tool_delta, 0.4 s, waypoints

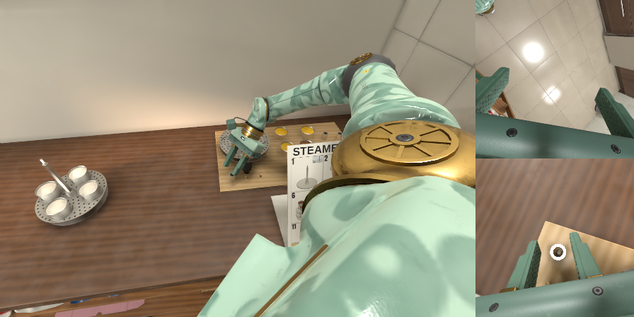R -20 537 483, -48 79 -38, -62 1 78, 38. L -373 283 -64, -13 86 -50, -56 -48 -68, 110. Base. Head -53 46. Camera 611, 0 72 70, 100 0 0

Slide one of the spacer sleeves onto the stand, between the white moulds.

R476500531 L500500500
